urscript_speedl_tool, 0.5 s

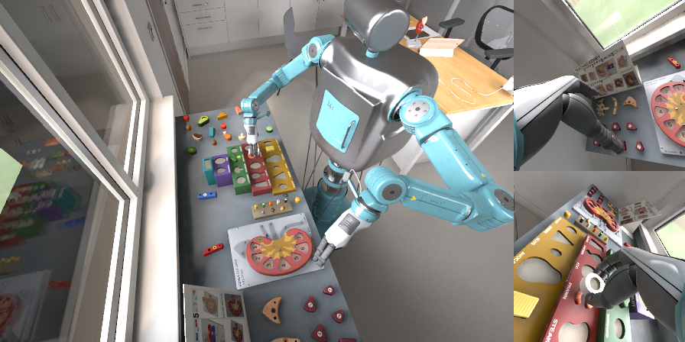R -48 931 854, 0 100 1, -4 1 -100, 36, tips 15 20 124, 24 72 126, 6 72 126. L 176 658 253, 0 100 0, 74 0 68, 96, tips 15 12 123, 21 -106 124, 4 -106 125. Base. Camera 1032, -3 79 61, 100 4 0

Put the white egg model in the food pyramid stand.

speedl(in_tool([0.012, 0.096, 0.054, 0.00, -0.01, -0.44]), a=5) # right
rq_move(197) # right
set_thumb([0.000, 0.000, 0.000]) # right
set_index([0.000, 0.000, 0.000]) # right
set_middle([0.000, 0.000, 0.000]) # right
speedl(in_tool([0.000, 0.000, 0.000, 0.00, 0.00, 0.00]), a=5) # left
rq_move(0) # left
set_thumb([0.000, 0.000, 0.000]) # left
set_index([0.000, 0.000, 0.000]) # left
set_middle([0.000, 0.000, 0.000]) # left
set_base([0.000, 0.000, 0.000])
